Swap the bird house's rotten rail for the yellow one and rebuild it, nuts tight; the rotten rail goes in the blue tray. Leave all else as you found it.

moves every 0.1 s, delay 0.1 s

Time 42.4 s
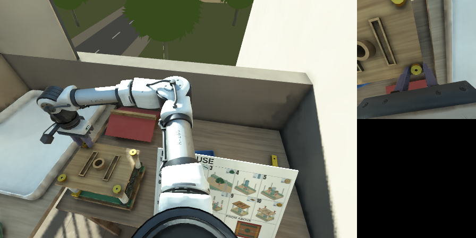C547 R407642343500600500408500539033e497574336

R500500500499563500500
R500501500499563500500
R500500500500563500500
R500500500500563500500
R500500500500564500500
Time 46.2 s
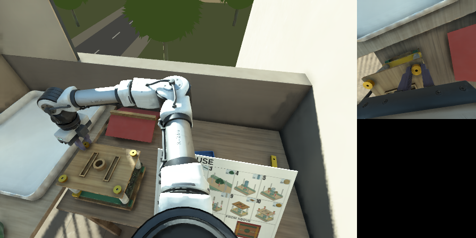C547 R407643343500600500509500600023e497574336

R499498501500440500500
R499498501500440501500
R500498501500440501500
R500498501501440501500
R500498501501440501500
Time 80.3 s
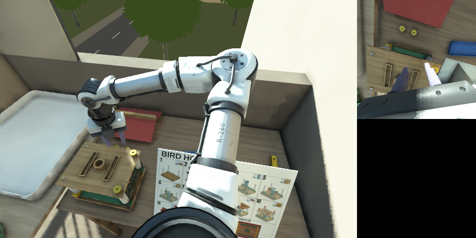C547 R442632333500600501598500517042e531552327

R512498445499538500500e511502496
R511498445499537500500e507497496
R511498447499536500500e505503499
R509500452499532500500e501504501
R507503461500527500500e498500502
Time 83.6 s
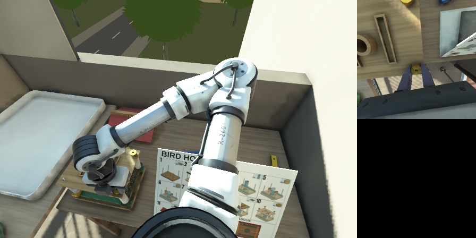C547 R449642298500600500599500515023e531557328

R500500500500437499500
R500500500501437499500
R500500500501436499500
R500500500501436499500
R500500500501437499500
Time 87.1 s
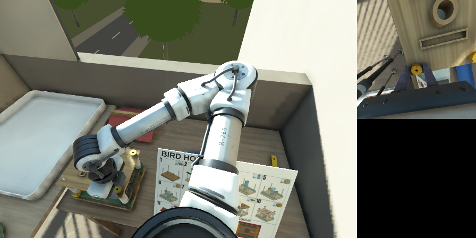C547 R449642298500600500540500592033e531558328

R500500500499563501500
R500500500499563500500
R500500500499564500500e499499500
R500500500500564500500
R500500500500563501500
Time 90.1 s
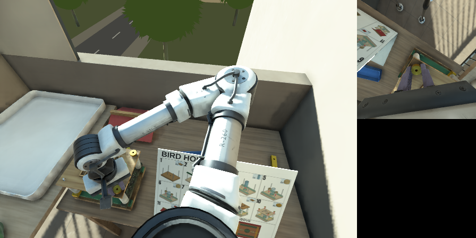C547 R449642299499600500431499427023e533562329

R501500499501456499500
R501500499500475499500
R501500499500489499500
hold
hold
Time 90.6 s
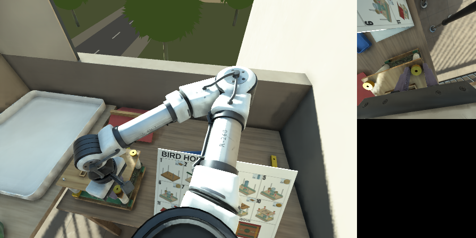C547 R450642298500600500469500405033e533562329

hold
hold
R500500500500525500500e500502500
R500500500500550501500
R500500500500562501500
R500499501500563500500
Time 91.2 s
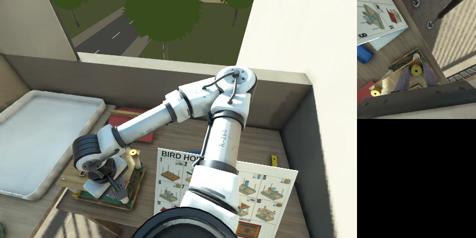C547 R450642298499600500431500427033e533562329

R500500500499564500500
R500500500499564501500
R500500500500563501500e500500500
R500500500500563501500
R499500500500563501500
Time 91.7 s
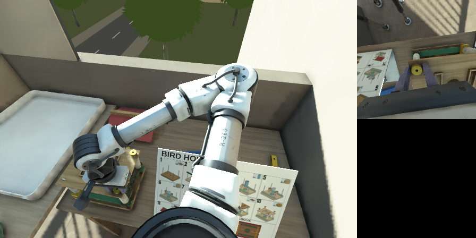C547 R450642299500600500405500530033e532561329

R500500500499563501500
R500500500499563501500
R500500500499564500500
R500500500500563500500
R500500500500563500500
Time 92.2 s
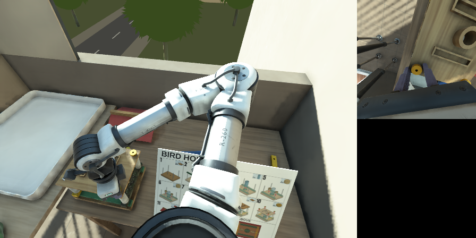C547 R449642298500600500486500599033e532559329

R500500500500563501500
R500500500500564501500e501500500
R500500500500563501500
R500500500499563501500
R500500500499563501500
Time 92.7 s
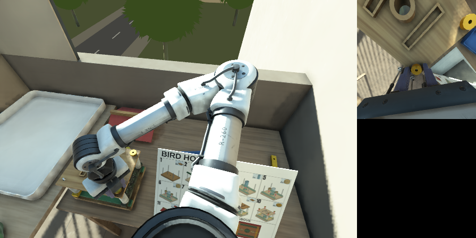C547 R449642299499600500583500556033e532558328

R500500500499563500500
R500500500500563500500
R500500500500560500484
R500500500500544500500
R500500500499522500500
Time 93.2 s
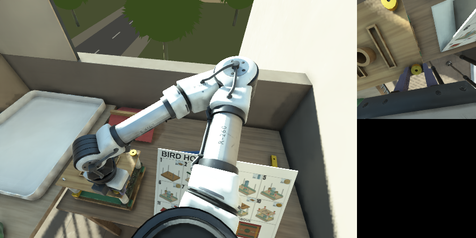C547 R450642299500600500589500454031e531556328

R500500500500486500500
R500500500500456500500
R500500500500440500493
R500500500500437499504
R500500500501437499500
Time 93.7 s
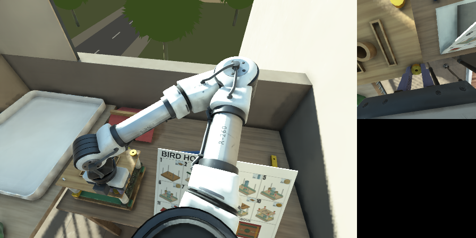C547 R449642299499600500600501503023e531557328

R500500500501436499500
R500500500501436500500
R500500500500437499500
R500500500501437499500
R500500500501437499500
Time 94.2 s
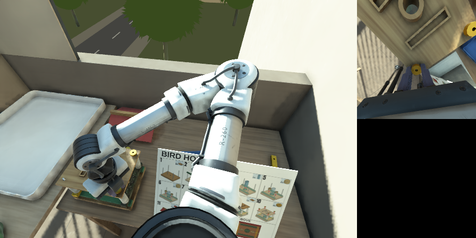C547 R449642299500600500541500591023e532558328

R500500500501436500500
R500500500501436500500e500506500
R500500500501437499500
R500500499501437499500
R500500499501437499500
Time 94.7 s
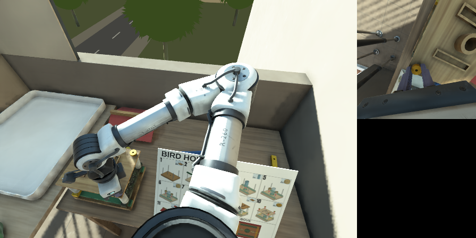C547 R449642299500600500436500577023e532560329

R500500499500436499500
R500500499500436499500
R500500499500437499500
R500500499500437499500
R500500499500437499500
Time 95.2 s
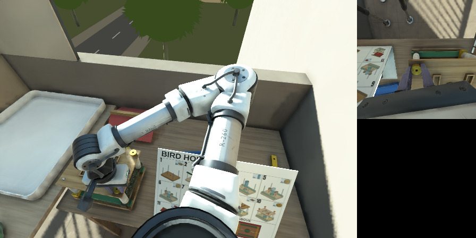C547 R449642299499600500403500475023e533562329

R500500499500437499500
R500500499501440499510
R501500499501456499500
R501500500500478499500
R501500500500514499500
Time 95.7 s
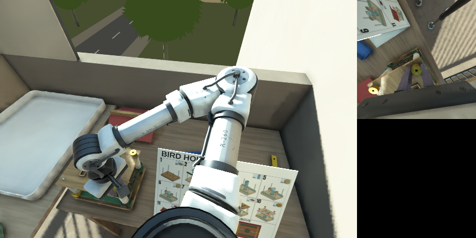C547 R449642299499600500463500407023e533563329

R500500499500544500500
R500500500500560500500
R500500500499563501500e499501499
R500500500499564501500
R500500500500564501500
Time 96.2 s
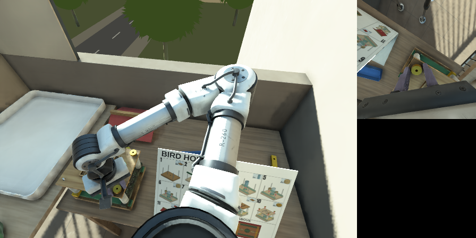C547 R449642299500600500407500464033e533562329

R500500500500563500500
R500500500499563501500
R500500500499563501500
R500500500500563501500
R500500500500563500500e499499501
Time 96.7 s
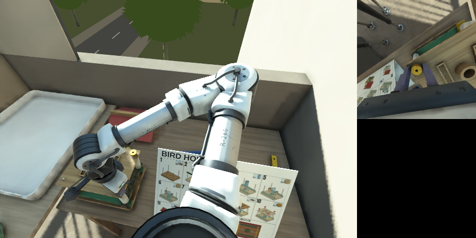C547 R449642298500600500427500568033e532560328

R500500500500563500500
R500500500499564501500
R500500500500564501500
R500500500500563501500
R500500500500563501500
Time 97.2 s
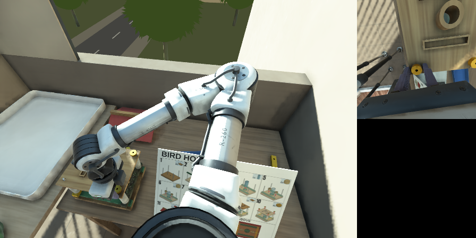C547 R450642299500600500530500595033e532559328

R500500500499563501500
R500500500499563500500
R500500500499563500500
R500500500500563500500
R500500500500563501500
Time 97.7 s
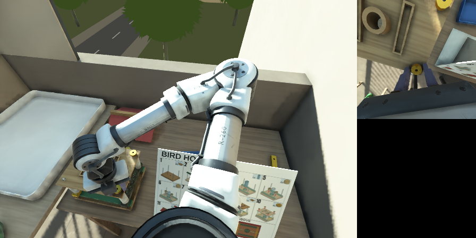C547 R450642299500600500599500515033e531557328

R500500500500560501484
R500500500499544501500
R500500500499526500500
R500500500500511500500
hold
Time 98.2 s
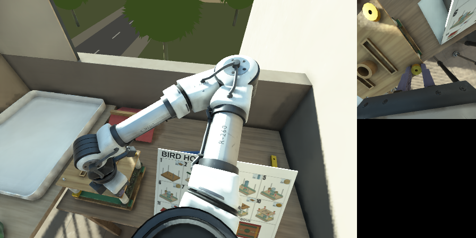C547 R449642299499600500581500442024e531555328

hold
R500500500500500500492
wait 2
R500500500500476499500
R500500500500453499500
R500500500500441499500e503507502
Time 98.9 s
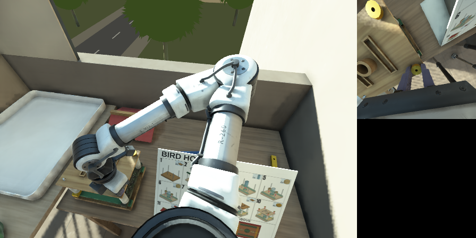C547 R449642299500600500595500469024e531555328

R500499500500441500500
R500499500500440500500
R500499500501440500500
R500499500501440500500
R500499500501440499500
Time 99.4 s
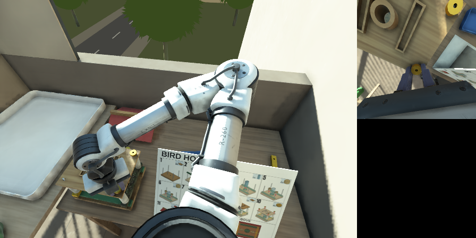C547 R450642299499600500574500567024e532558328

R500499500501440499500
R500499500500440499500
R500499500500440500500
R500499500500440500504
R500499500500440499500
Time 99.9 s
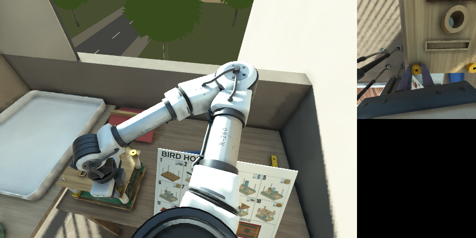C547 R450642299499600500477500597023e532560328

R500499499501440499500
R500499499501440500500
R500499499500440500500
R500498499500440499500
R500498499501440499500
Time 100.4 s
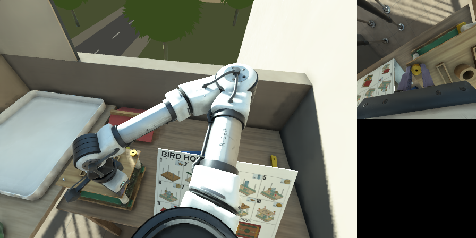C547 R449642299500600500404500528023e532561329

R500498499501441500500
R500498499500441500500e502506500
R500498499500440499500
R500498499500440499500
R500498499501440499500
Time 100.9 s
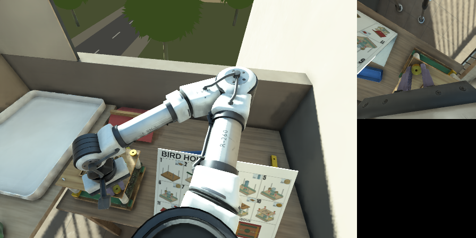C547 R449642298499600500428499430023e533563329

R501498499501443499500
R501498500501458499500
R500499500500475499500
R500500500500489500500
hold
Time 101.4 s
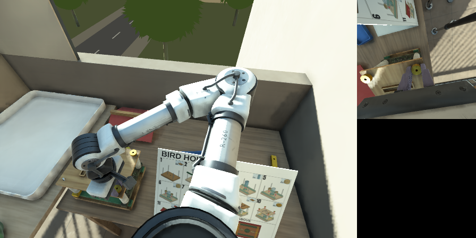C547 R449641299500600500484500401023e533563329

hold
hold
R500490500499502499500
R501481501499505499500
R501482507500514500500
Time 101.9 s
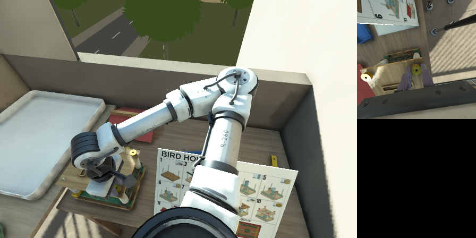C547 R449637299500600500482500402023e533561328

R501490512500524500500
R500496518500535500500
R500498521500543500500
R501499524500547500500
R501499524500549501500
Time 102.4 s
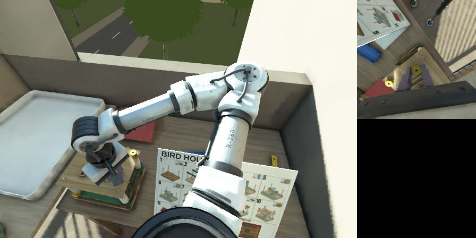C547 R450635308500600500427500431023e537558326

R501500524500549501500
R501500524500549500500
R501500525500549500500
R500499524500549500500
R500499524500549501500
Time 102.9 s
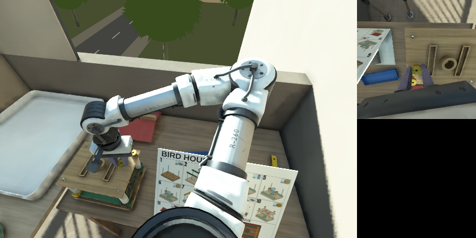C547 R450635320500600499401500512023e538555324

R501499524500549500500
R501499524500549500500
R500499524500549500500
R500500524501549500500
R501500524501549500500e499505502
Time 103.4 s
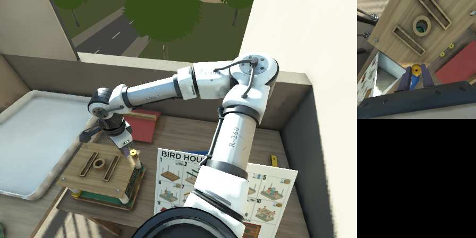C547 R451634333500600500446500584023e537551324

R501499524500549501500e502512503
R501499525500550501500e501507502
R501499525500549500500e496498501
R500500524500549500500
R500500523500549500500
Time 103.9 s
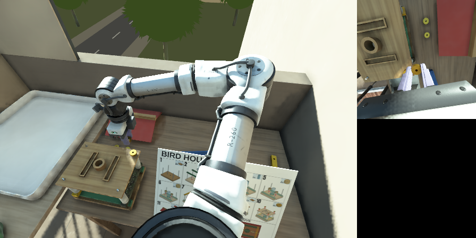C547 R451634345500600500530500596023e537553325

R501501524500549500500
R501507523500548500500
R500517522500545500500
R500532518501536500500
R500544514501526500500
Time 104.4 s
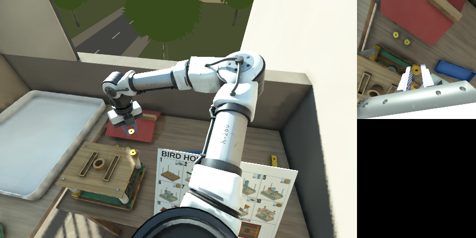C547 R451641357500600500589500546023e532554327

R500552507500515500500
R500555503500507501500
R500556501
R500555500
R500548500
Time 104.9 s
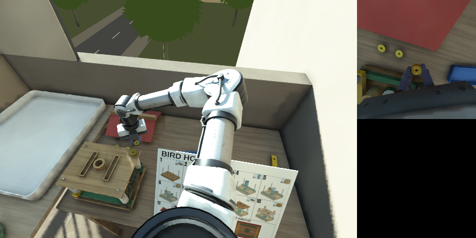C547 R452669359500600500595500532023e528569332

R500539500
R500526500
R500517499
R500508500
hold
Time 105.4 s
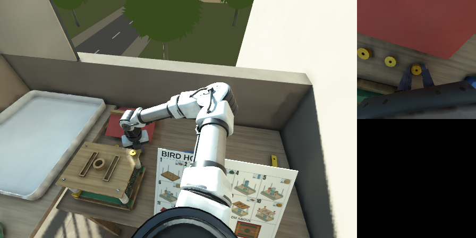C547 R452682359500600500594500533023e526577333

hold
R500501500500500499519
hold
hold
hold
hold
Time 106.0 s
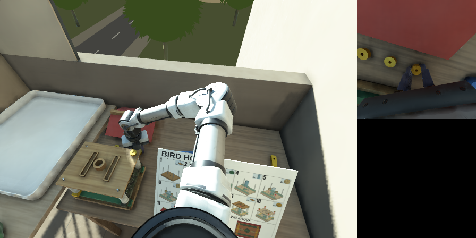C547 R452682359501600500594499533034e525577333

hold
hold
hold
R500488500
R500476500500501501500
R500461500
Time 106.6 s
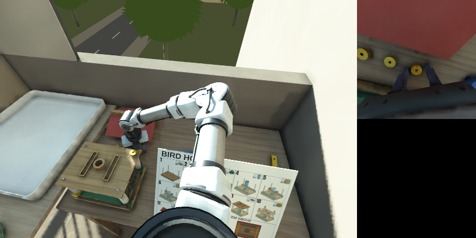C547 R451679358500600500594500533042e526574333

R500453500
R500447499
R501446497499503499500
R502446493499511500500
R503448487499521500500
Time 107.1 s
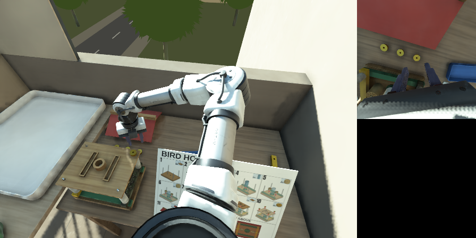C547 R452654358500600500596500529042e531558329

R504457479499532500500e514478488
R505466473499541499500e519493490
R506477471500546500500e518501492
R506484471500548500500e517503493
R506487471499548500500e514500493
